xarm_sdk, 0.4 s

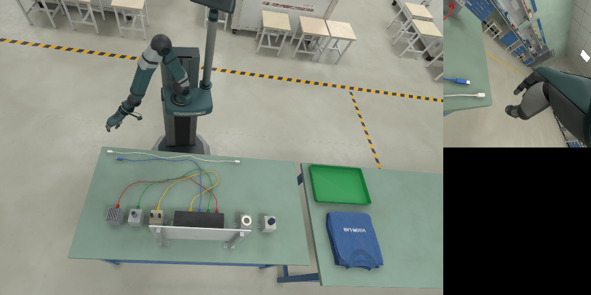R 248 -415 994, -4 -34 -94, 59 -77 25, 18, tips 15 24 124, 16 70 126, 7 43 74. Base. Camera 1130 -62 2248, -48 19 -85, 14 98 14
arm.set_servo_cartesian([248.4, -415.0, 993.5, 165.4, 13.4, 34.2])
arm.set_gripper_position(157)
arm.move_thumb(14.9, 23.8, 124.1)
arm.move_index(15.5, 69.6, 125.5)
arm.move_middle(6.5, 43.5, 73.6)
base.move(0.0, 0.0, 0.0)

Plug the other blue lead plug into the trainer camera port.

arm.set_servo_cartesian([309.4, -382.3, 952.9, 169.4, 26.8, 56.3])
arm.set_gripper_position(159)
arm.move_thumb(15.0, 23.4, 124.1)
arm.move_index(15.4, 69.4, 125.5)
arm.move_middle(6.5, 43.5, 73.8)
